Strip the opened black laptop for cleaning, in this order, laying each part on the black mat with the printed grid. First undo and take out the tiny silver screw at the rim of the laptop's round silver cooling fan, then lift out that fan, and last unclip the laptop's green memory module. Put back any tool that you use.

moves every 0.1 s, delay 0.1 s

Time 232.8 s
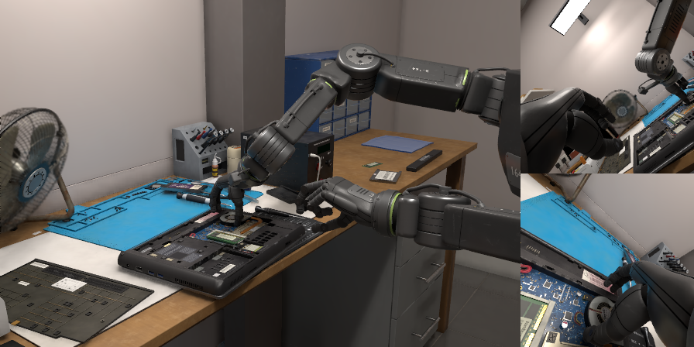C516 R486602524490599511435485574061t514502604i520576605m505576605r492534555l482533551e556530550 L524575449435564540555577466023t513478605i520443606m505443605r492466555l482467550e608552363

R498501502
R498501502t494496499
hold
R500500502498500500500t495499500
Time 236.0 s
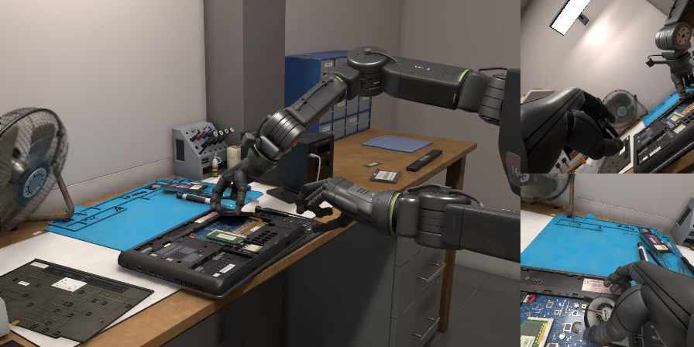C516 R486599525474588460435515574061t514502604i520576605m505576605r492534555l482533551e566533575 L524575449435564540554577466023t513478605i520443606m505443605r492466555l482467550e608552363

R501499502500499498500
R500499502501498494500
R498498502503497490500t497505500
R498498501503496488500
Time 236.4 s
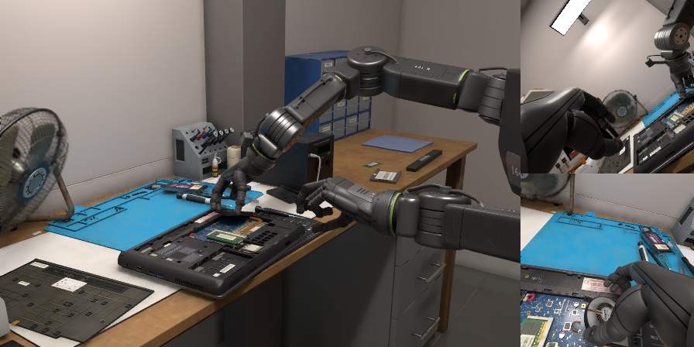C516 R486598526478589460434517573062t513502604i520576605m505576605r492534555l482533551e565532575 L524575449435564540554577466023t513478605i520443606m505443605r492466555l482467550e608552363

R498498502504495487500
R498498502504495487500t497506500e492495484
R498498502504495487500t496506500
R498498502504496487500
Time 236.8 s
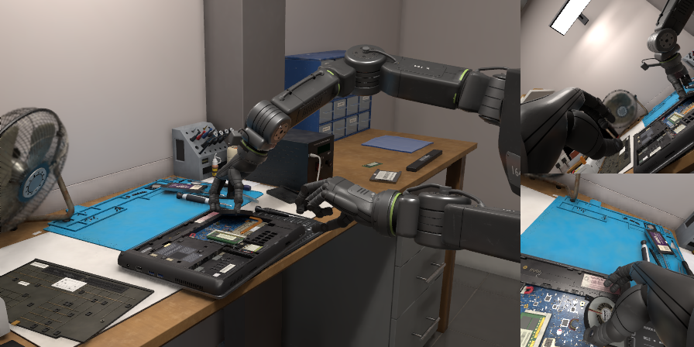C516 R486598526493593463434524571062t513502604i520576605m505576605r492534555l482533551e563531571 L524575449435564540554577466023t513478605i520443606m505443605r492466555l482467550e608552363

R499498502503497489500
R500499502502498493500t496506501
hold
Rt497507501
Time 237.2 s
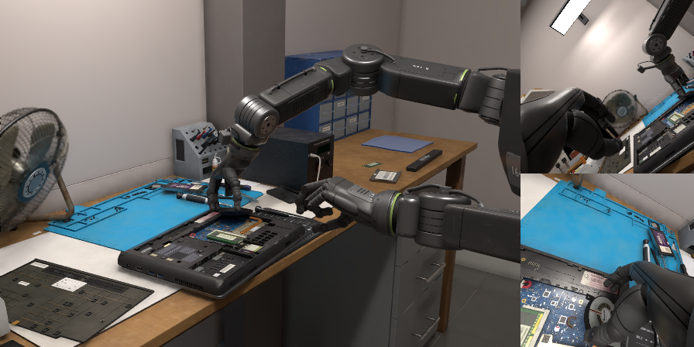C516 R485598526505594466435529570063t512501605i520576605m505576605r492534555l482533551e561531566 L524575449435564540554577466023t513478605i520443606m505443605r492466555l482467550e608552363

Rt497507500
hold
Rt498501500i500496500m500497500
Rt500498500i500493500m500495500
Rt500498500m500495500
Rt500499500m500495500
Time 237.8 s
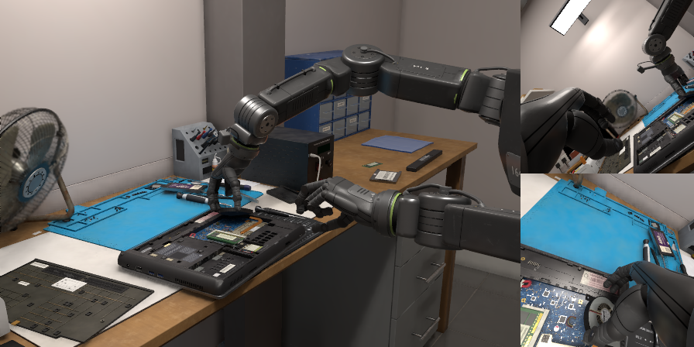C516 R485598526505594466435529570061t512500605i520573605m505574605r492534555l482533551e561531566 L524575449435564540554577466023t513478605i520443606m505443605r492466555l482467550e608552363

Rt500505501m500499500l500500499
Rt500510501i500497501m500498500r500500498l500500498
Rt500514500i500496500m500497499l501500498
Rt499513500r500500497l501500498
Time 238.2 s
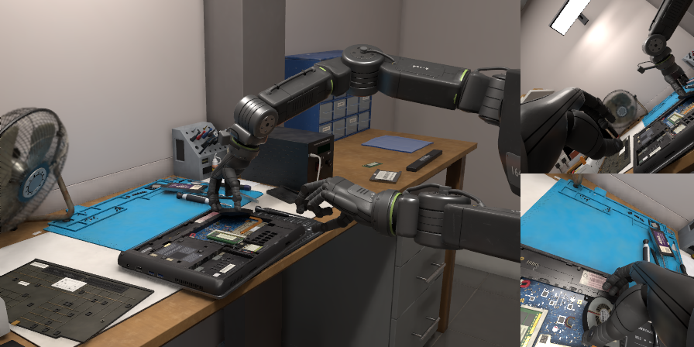C516 R485598526505594466434529570057t514500605i520569605m505570605r492534555l482533550e561531566 L524575449435564540554577466023t513478605i520443606m505443605r492466555l482467550e608552363

Rt499513499i500496499m500496499l501500498
Rt498513500i500495500m500496500r500500498
Rt498513499m500496500r500500498l500500498
Rr500500498l500500498
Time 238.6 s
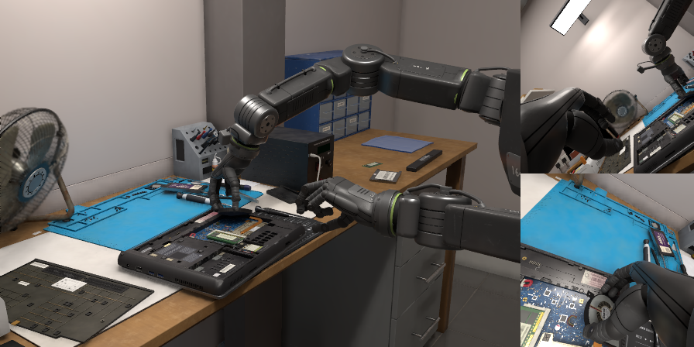C516 R486597526505594466434529570046t516505605i520563605m505565604r492534552l483533547e561531566 L524575449435564540554577466023t513478605i520443606m505443605r492466555l482467550e608552363

Rt497505500i500507501m500504501r500500502l500500502
R501501502499499499500t496505499i500508500m500505501
R501501501498499498500t495506500i500506500
R501501501497499498500t495508499r500500502
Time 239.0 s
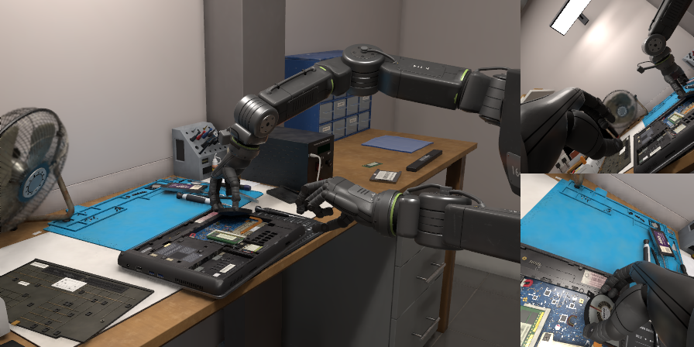C516 R486598526506594466434529569050t515504605i520567606m505567605r492534553l482533548e561531566 L524575449435564540554577466023t513478605i520443606m505443605r492466555l482467550e608552363

R502501501497499498500t495510500l500500501
R502501501497499498500t496510499r500500502l500500501
Rt496511499l500500501
Rt497507500i500499500m500499500
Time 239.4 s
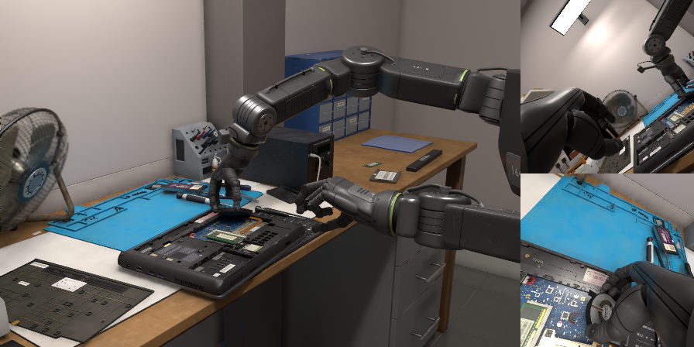C516 R486598525508592463434533568050t514506604i520569605m505569605r492533555l482533549e561532566 L524575449435564540554577466023t513478605i520443606m505443605r492466555l482467550e608552363

Rt499508500i500497500m500497500r500500499
Rt499512500i500495500m500494499r500500498l500500498
Rt499515499i500494499r500500497
Rt498513499i500497499l501500498
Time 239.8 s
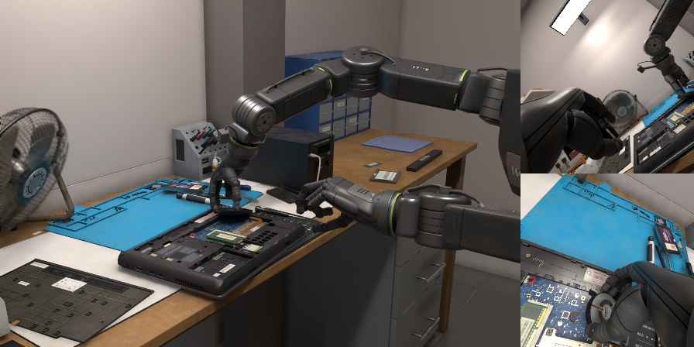C516 R486598525509592462434534567048t515507605i520566605m505568605r492534555l482533550e561532566 L524575449435564540554577466023t513478605i520443606m505443605r492466555l482467550e608552363

Rt498509500i499500500m500497500r500500498l501500498
Rt497507500i500503501m500498500r500500498
Rt497505500m500499500r500500498l500500498
R501500502501500500500t497504500i500503500r499501499l500501499
R501499501502501501500i500501500
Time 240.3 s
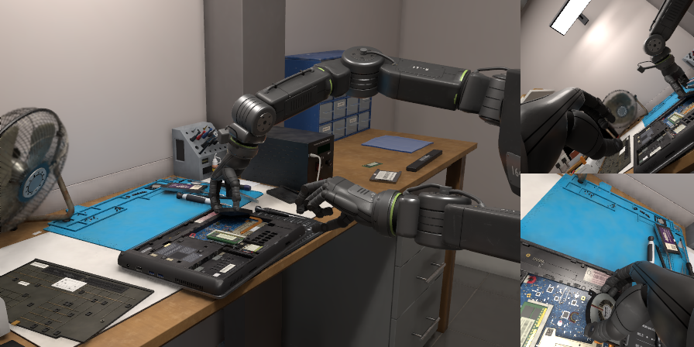C516 R486598525509592462434534567048t515506605i520565606m505567605r492533551l483533546e561532566 L524575449435564540554577466023t513478605i520443606m505443605r492466555l482467550e608552363

R501499501503501502500t497509500i500499500m500498500
R501498501504501502500t498514499i500497500m500496499r500501499l500500499
R501498502504501502500t498515499i500496500r500501498l500500498
R502498502505502502500i500496499m500495499
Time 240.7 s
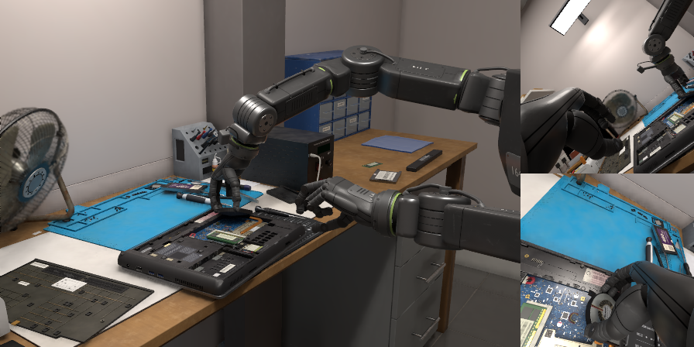C516 R486598525507593464434532569047t514506605i520565605m505567605r491534551l482534546e561531566 L524575449435564540554577466023t513478605i520443606m505443605r492466555l482467550e608552363

R501499502504502502500t497511499i500499500m500497500r500501498
R501500502t498508499i500501500m500498500l500501499
Rt498506500i500503500m500499500l500501500
Rt498504500r500500501l500500501
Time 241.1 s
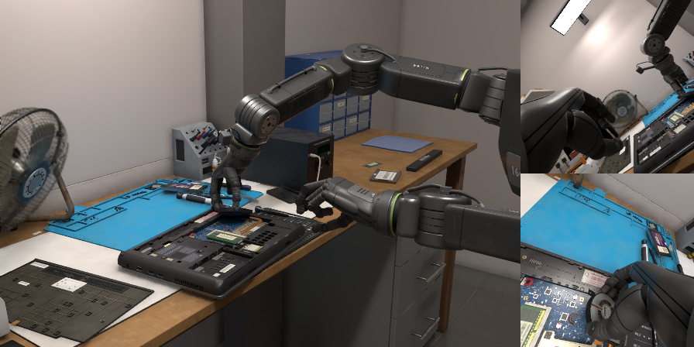C516 R486597525505595468435527571044t515508605i520563605m506566605r492536548l482534544e561530565 L524575449435564540554577466023t513478605i520443606m505443605r492466555l482467550e608552363

Rt498504500i500502500m499500500r500499502l501499502
Rt498503500i500502500r500499503l501499502
Ri498506500m498504500l500499502
hold
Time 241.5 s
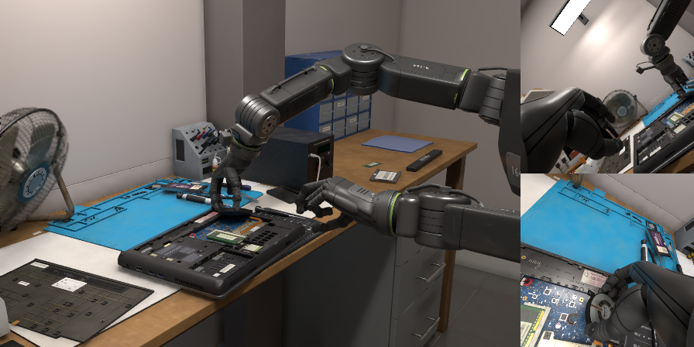C516 R486597525505595469435527571047t514507605i520566605m505566605r492535550l482534545e561530565 L524575449435564540554577466023t513478605i520443606m505443605r492466555l482467550e608552363

Rm499504500l500500501
Ri499502500m499504500
Ri500501500m500503500
hold
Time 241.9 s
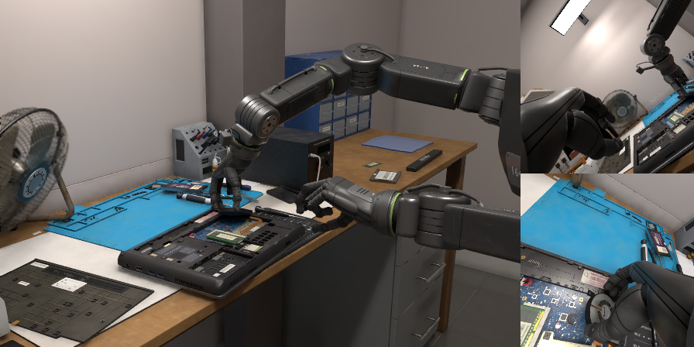C516 R486597525505595469435527571052t514506605i518571605m503570605r492535551l482533547e561530565 L524575449435564540554577466023t513478605i520443606m505443605r492466555l482467550e608552363

hold
hold
hold
hold
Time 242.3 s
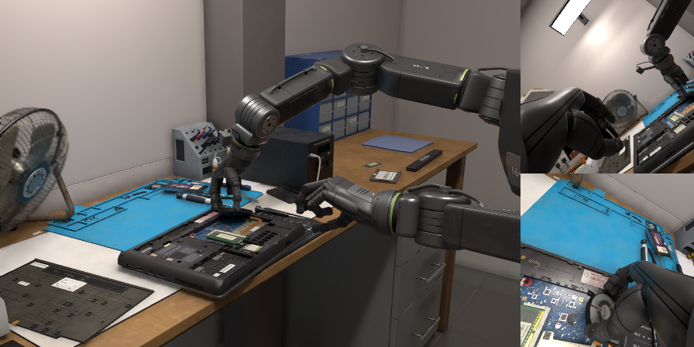C516 R486597525505595469435527571053t514506605i518572605m504572605r492535551l482533547e561530565 L524575449435564540554577466023t513478605i520443606m505443605r492466555l482467550e608552363

R499501501497495500500
R498501500495491500500
R497502500493487500500
R497502500492487500500
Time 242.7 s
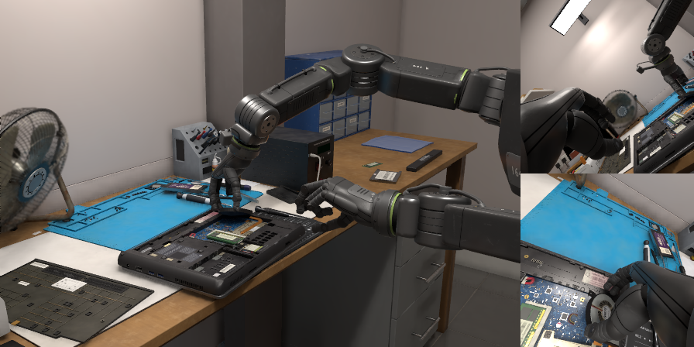C516 R486597525506594467432529568053t514506605i518572605m504572605r492535551l482533547e561531566 L524575449435564540554577466023t513478605i520443606m505443605r492466555l482467550e608552363

R498502500492488500500
R498502500494491500500
R499502500496494500500m499501501
hold
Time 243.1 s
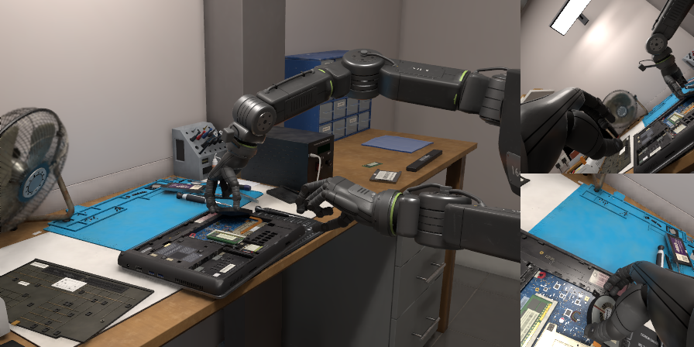C516 R485598525512591460424534556053t515506605i518572605m504571605r492535551l482533547e562534568 L524575449435564540554577466023t513478605i520443606m505443605r492466555l482467550e608552363

hold
Rm500504501
Rm501505501
Rm502505500
Rt498500500i502495500m503497501r500499504l500499503
R501502500500499501500t498505500i502498500m502498500
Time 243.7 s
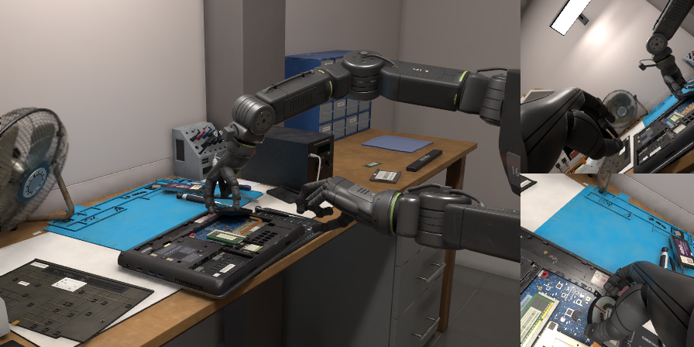C516 R485598524513591459423535553053t515506605i518572605m503570605r492535551l482533547e562534568 L524575449435564540554577466023t513478605i520443606m505443605r492466555l482467550e608552363

Rt499512499i501495500m501495500r500500501l500500501
R502500499500498501500t499519498i500494500m500494499r500500498l501500498
Rt499519498i500494500m500494499
Rt499521497i500492499m500492499r500500498l501501498
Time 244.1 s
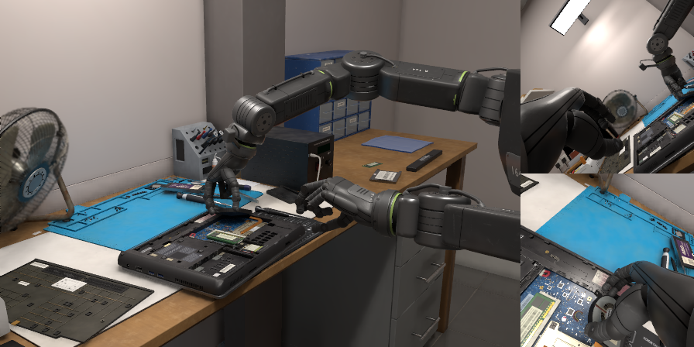C516 R485598524512591460422534552045t515508605i519567605m505565604r492534553l482533548e562534569 L524575449435564540554577466023t513478605i520443606m505443605r492466555l482467550e608552363

Rt499518497i500494499m500491498r500500498l501500498
Rt498513498i500498499m500493499r500500498
Rt498509499i500501500m500495499r500500498l500500498
Rt497507500i500503501m500496500r500500498
Rt497506500i500503501m500497500r500501498
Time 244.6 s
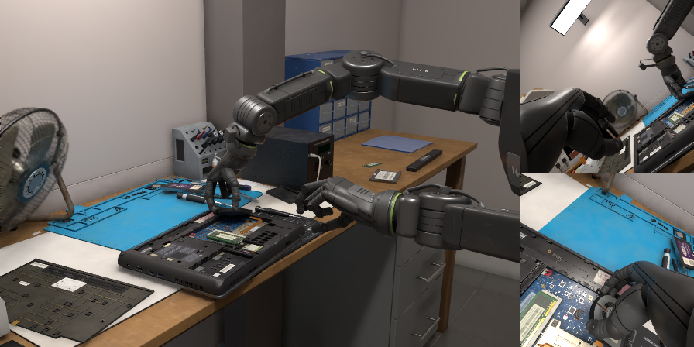C516 R485598523513591460421534551040t515510604i520561604m506565605r492534550l483533546e562534569 L524575449435564540554577466023t513478605i520443606m505443605r492466555l482467550e608552363

Rt497505500m500498500r500501499l500501500
Rt497505500i500502500r500501501l500501501
Rr500500502l500500502
R501500502500500501500t498507500r500500503
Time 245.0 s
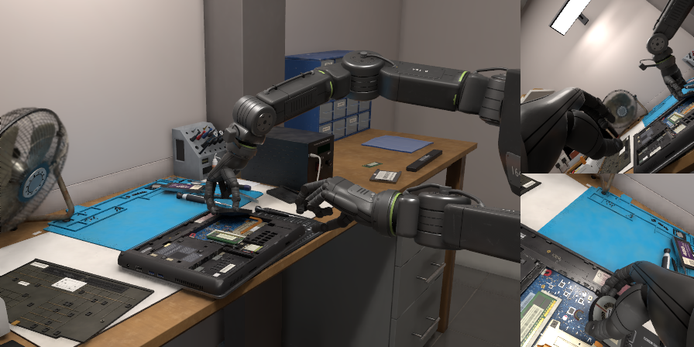C516 R485598524513591460421534552044t515508605i520564605m506565605r492535550l482534545e562534569 L524575449435564540554577466023t513478605i520443606m505443605r492466555l482467550e608552363

R502500501t498512499i500498500m499496499r500500501
R503500500501500502500t498514499i500496500m499495499r499501498l500501499
R505501499503500503500t498513498
R506501498504500504500m500494498l500501498
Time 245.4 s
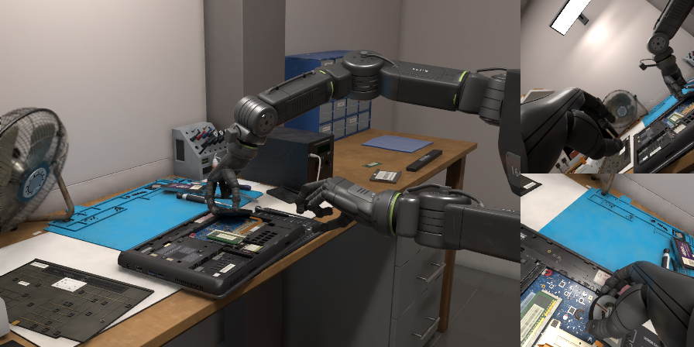C516 R485598523511591460421533552041t515510605i520562605m505566605r492535550l482534546e562534569 L524575449435564540554577466023t513478605i520443606m505443605r492466555l482467550e608552363

R507501497505501505500m500493498r500501498
R508501497504501505500t498510499m500493499l500501498e500493499
R509501496504501504500i500499499m499492499r500501498
R509502496503500503500
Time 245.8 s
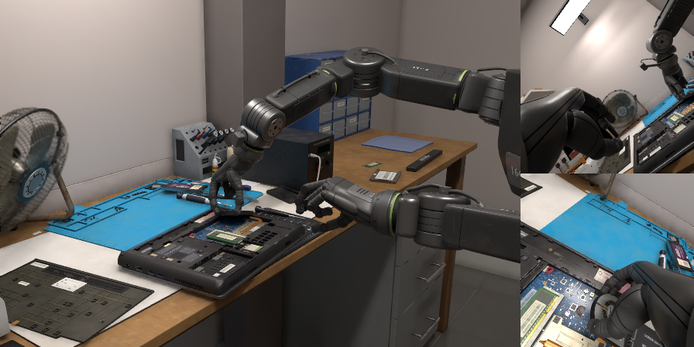C516 R487598522506593465419525554040t514512605i520562605m506568605r491536548l481535544e563532570 L524575449435564540555577466023t513478605i520443606m505443605r492466555l482467550e608552363

R508502496503500502500t500509499m499490498
R507502497503500502500
R506502498
hold
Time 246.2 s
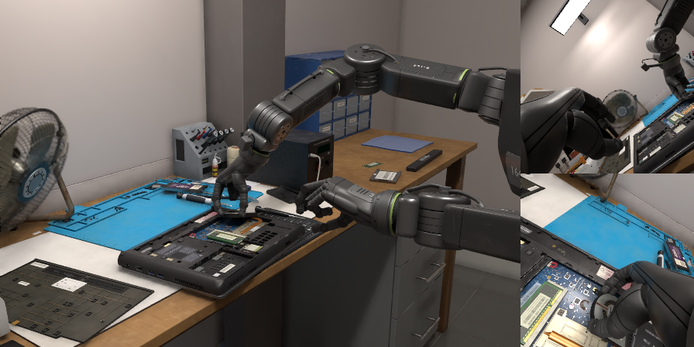C516 R489599521503595468419521554040t514512605i520562605m506568606r491536547l481536543e563531570 L524575449435564540555577466023t513478605i520443606m505443605r492466555l482467550e608552363

hold
hold
hold
R503500500501501501500t501509499
R505501499
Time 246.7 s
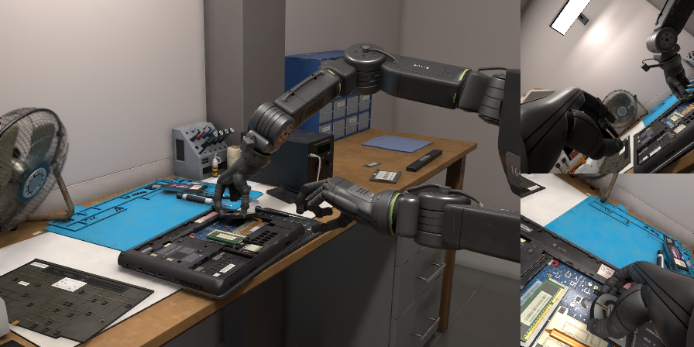C516 R489599521503595468419520554040t514512605i520562605m506568606r491536547l481536543e563531570 L524575449435564540555577466023t513478605i520443606m505443605r492466555l482467550e608552363

R506501498502501502500
R506502498503501503500
R504502498
R503503498502501502500
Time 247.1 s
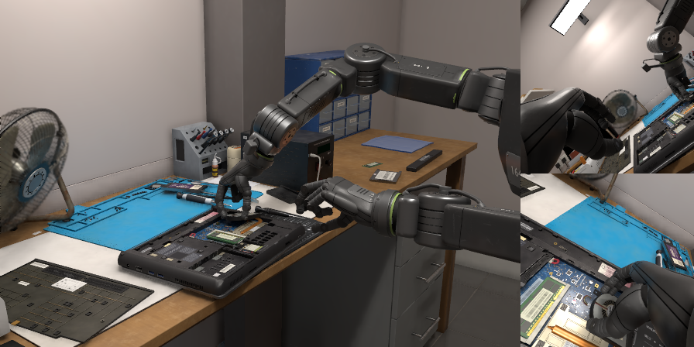C516 R491600520500596471419517556040t516512605i520561604m506567606r491536547l481536543e563530570 L524575449435564540555577466023t513478605i520443606m505443605r492466555l482467550e608552363

hold
R502501500501501501500
hold
hold
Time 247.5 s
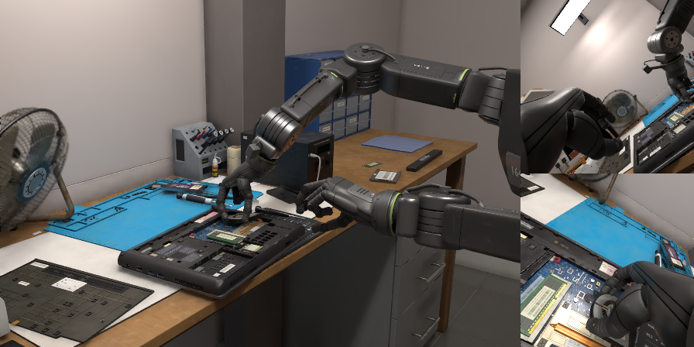C516 R491601520498596472419515556039t516512605i520561604m506567606r491536547l481536543e563530569 L524575449435564540554577466023t513478605i520443606m505443605r492466555l482467550e608552363

hold
R502499500t499506499m499493498
Rt500502500m500497500
R503499500t500499500i500501500m500501500
R504499500t500499500i500502500m500501500
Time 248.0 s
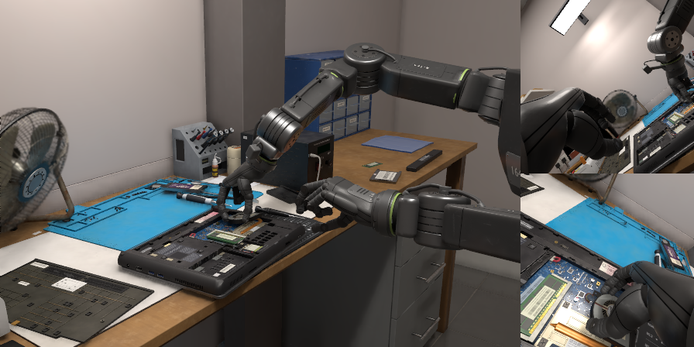C516 R491601519498596472419515557041t516511605i520561604m506568606r491536547l481536543e563530569 L524575449435564540554577466023t513478605i520443606m505443605r492466555l482467550e608552363

R504499500501500499500t500498500i500503500m500502500
R503499500502499499500t500497500i500503500m500502500
R503499501503499498500t499494500i500507501m500505500r500499501l500499501
R503500502505498497500t498490500i500513501m499511499r500500503
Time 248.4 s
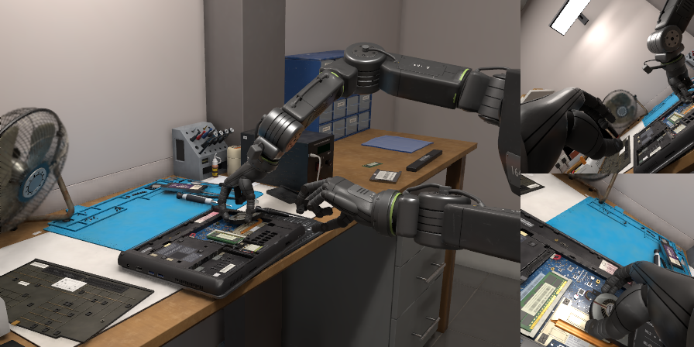C516 R492601520499597474419515556047t516508605i520565605m506571606r491536547l481535543e563530569 L524575449435564540554577466023t513478605i520443606m505443605r492466555l482467550e608552363

R503500503506497495500t497491500i500512501m499509500r500499504l500499503
R504501504508497494500i500508500m499504500r500497504l501498505
R504501504509497493500t498498500r500498504l501499503
R504501505510497493500i500502500r500499504l500500502
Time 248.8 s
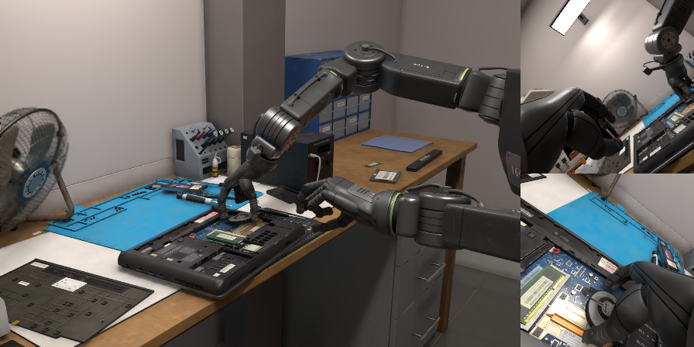C516 R493601521505598481418515555066t513500605i520577606m505579606r491534552l482533547e562530567 L524575449435564540554577466023t513478605i520443606m505443605r492466555l482467550e608552363

R504501504508497493500l500500501
R503501503507497495500
R502501503r500500501l501500501
R502501501502499498500m500500499l501500501
